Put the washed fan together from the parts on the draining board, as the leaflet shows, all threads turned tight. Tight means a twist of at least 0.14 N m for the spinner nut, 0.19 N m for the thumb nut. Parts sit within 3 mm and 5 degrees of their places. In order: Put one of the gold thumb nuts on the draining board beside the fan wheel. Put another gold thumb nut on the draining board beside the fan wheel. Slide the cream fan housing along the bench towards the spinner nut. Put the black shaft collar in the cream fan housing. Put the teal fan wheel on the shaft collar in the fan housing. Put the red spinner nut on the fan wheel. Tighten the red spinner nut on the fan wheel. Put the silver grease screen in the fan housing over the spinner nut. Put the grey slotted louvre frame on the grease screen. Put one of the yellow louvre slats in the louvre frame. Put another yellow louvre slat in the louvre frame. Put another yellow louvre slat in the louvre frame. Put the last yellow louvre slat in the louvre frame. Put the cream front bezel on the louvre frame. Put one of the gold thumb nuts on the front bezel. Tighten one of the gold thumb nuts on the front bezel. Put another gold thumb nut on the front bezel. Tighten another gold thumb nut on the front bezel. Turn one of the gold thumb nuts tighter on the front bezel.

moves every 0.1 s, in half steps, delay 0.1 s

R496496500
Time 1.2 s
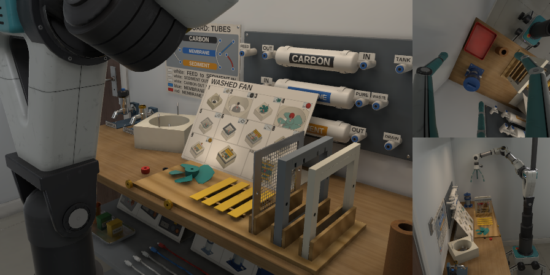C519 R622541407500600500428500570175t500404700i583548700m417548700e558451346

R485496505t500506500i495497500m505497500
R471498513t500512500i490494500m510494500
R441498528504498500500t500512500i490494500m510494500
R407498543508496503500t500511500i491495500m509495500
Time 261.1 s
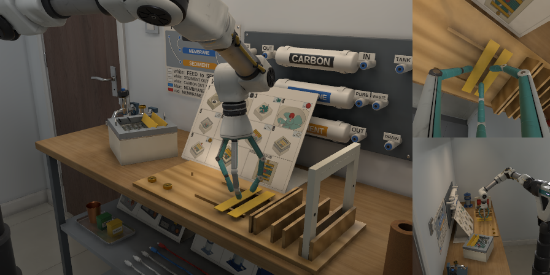C519 R522618485509599492572488431048t500469699i526515699m474515700e480495426

R496524500
R496518500
R496512498
R498506498
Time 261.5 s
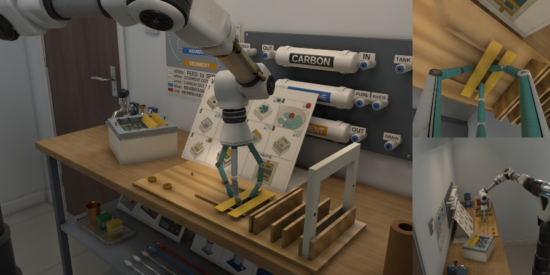C519 R522622485508599492572488431048t500469699i526515699m474515700e481497428

hold
hold
R498500500498500500500t500502500i498499500m503498500
Rt500508500i493496500m508495500
Rt500511500i490494500m511494500
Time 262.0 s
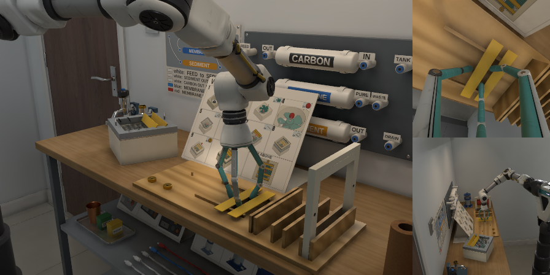C519 R523622485508599492572488431048t500469699i526515699m474515700e481497428

Rt500506500i490494500m511494499
Rt500503499i497497499m504497498
Rt500511497i487492495m514491495
Rt500519494i479488491m521487491
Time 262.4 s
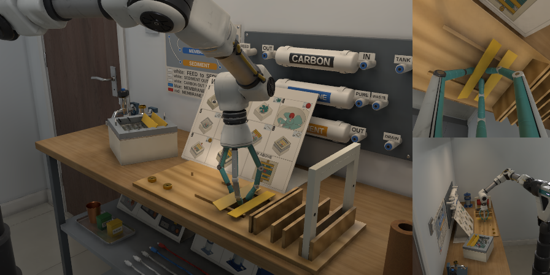C519 R523623485508599491572488431025t500478699i516509699m486509699e481497428

Rt500520493i477487490m523486490
Rt500514496i484491494m516491493
Rm516491493
Ri484491494
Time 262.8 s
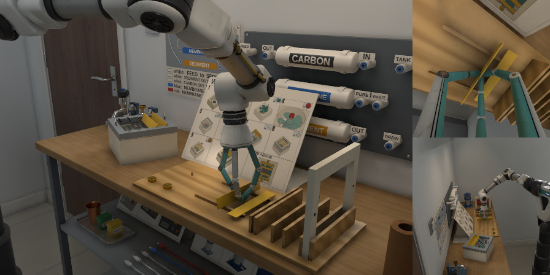C519 R523623485508599491572488432000t500491695i505502695m497502695e481497428

Rt500513496i483490493m517490493
Rt500512496i485492493m516491493
Rt500510497i488493495m513493495
Rt500506499i492496497m509495497
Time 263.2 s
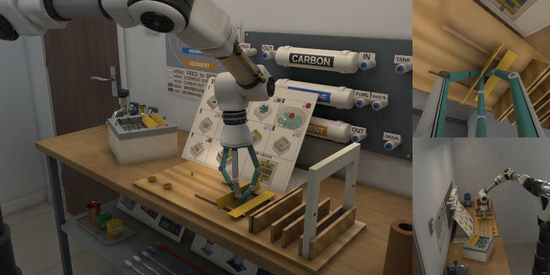C519 R523623485509599491572488432000t500491696i505502696m497502696e481497428

Rt500503499i496498498m504497498
Rt500500499i500499500m500500499
R496492500t500499500i501500500
R494482501m500500499
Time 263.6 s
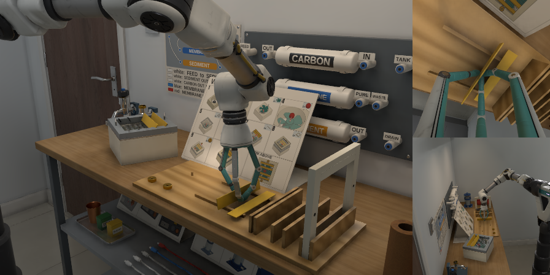C519 R523623485509599491572488432001t500490697i505503697m496503697e481497428

R492472503t500501500
R491468505t500501499
R494472503m500499500
Rt500501499
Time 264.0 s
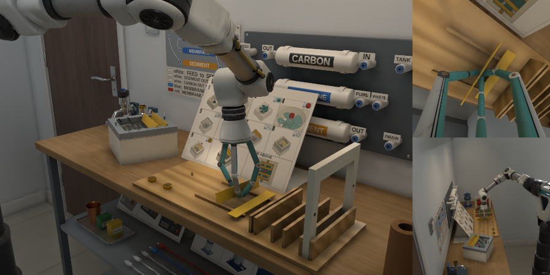C519 R522619486509599491572488432003t500489697i507503697m495503696e481496427

hold
hold
Rt500493503i501501503m494504504
hold
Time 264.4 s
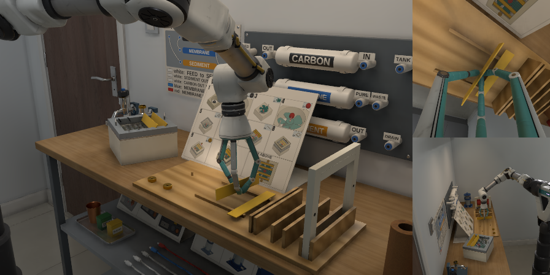C519 R522618486509599491572488432003t500489696i506503697m495503696e480495427

Ri500500502m495503502
Ri496498500m498501500
Ri495497500
hold
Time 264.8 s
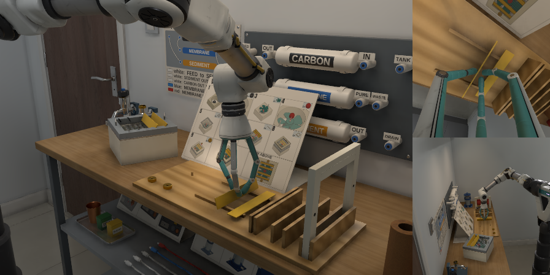C519 R522618486508599491572488432013t500482699i506504699m489507699e480495427

Rt500505499i495497498m507496498
Rt500502500i499499500m502499500
Rt500504500m503498500
Rt500503501m503498501
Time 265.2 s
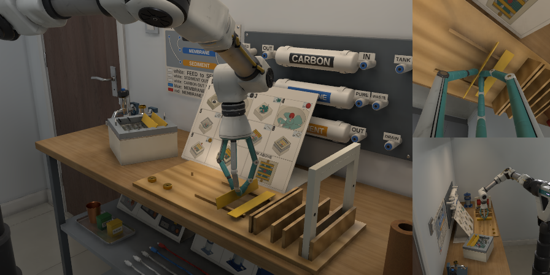C519 R522618486508599491572488432005t500485699i502500699m491505699e480495427

Rt500504500
Rt500501500m504497500
Rt500501499i498500499m502499499
Rt500507498i492496497m508495497
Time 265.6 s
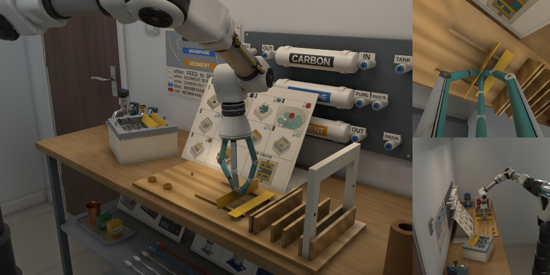C519 R522618486508599491572488432003t500487700i503501700m493504700e480495427

Rt500512496i485492493m514492493
Rt500514495i482490491m518490491
Ri482490491
hold
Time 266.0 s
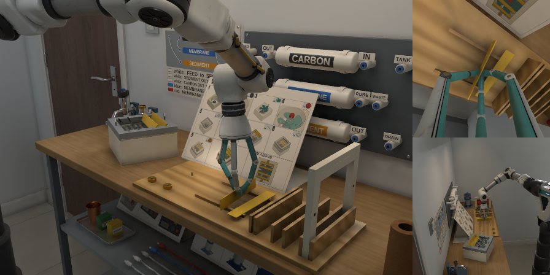C519 R522618486508599491572488432000t500490699i502501699m494503699e480495427

hold
hold
R496496500
R496496502
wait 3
R496488500
R496480502500502500500
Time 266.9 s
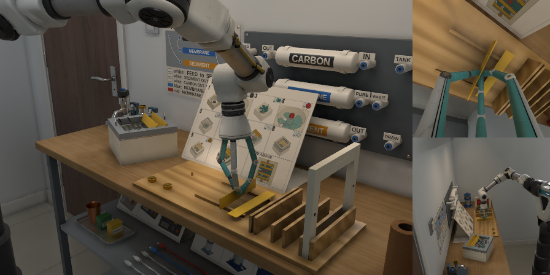C519 R522618486508599491572488432000t500490698i502501699m495503699e480495427

R489464511502508500500e497504492
R479456526504516502500e498506496
R463450553505534507500
R444452577505550511500
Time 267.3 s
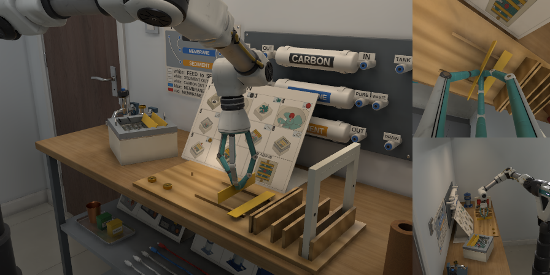C519 R521614487508599491570488430000t500490698i502501699m495503699e480495425

R428452598505562515500
R420454605504570517500
R411452606502572516500
R408452602500574518500
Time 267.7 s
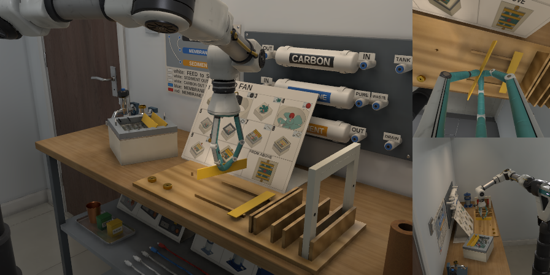C519 R510606503498600494543495410000t500490698i502501699m495503699e482499430

R402448597498572518500
R399448593496570520500
R393446588494568520500
R389446586494566520500
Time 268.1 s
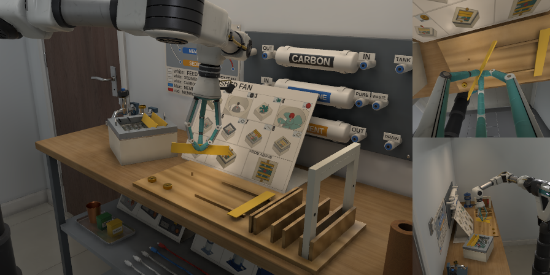C519 R493598520486599497503497400000t500490698i502501699m495503699e485505437

R385446585492562519500
R383448585490560517500
R383452589491556513500
R385456591491552509500
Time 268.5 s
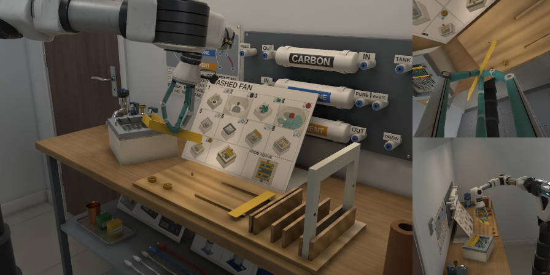C519 R474589535475597500467491406000t500490698i502501699m495503699e487510447

R386462594492550503500
R392468598492548499500
R396476598493546491500e502530609
R400482597496544483500
